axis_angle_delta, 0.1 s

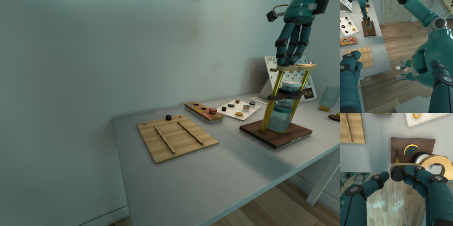R 571 -407 1032, 0 0 -100, 36 -93 0, 26, tips 0 -22 145, 12 21 146, -12 21 146. L 380 85 1381, -16 -67 -72, -98 5 17, 126, tips 0 75 145, 12 -74 147, -12 -74 147. Base. Head -9 24. Camera 199 -14 1052, 90 -14 -41, -15 -99 0

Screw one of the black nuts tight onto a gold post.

right position: -0.1 -0.2 0.0; rotation: 0.01 0.00 1.00 27.2; gripper: 2.7; thumb: 0.0 -0.1 0.0; index: 0.0 0.0 0.0; middle: 0.0 0.0 0.0
left position: 0.0 0.0 0.0
base: 0.0 0.0 0.0
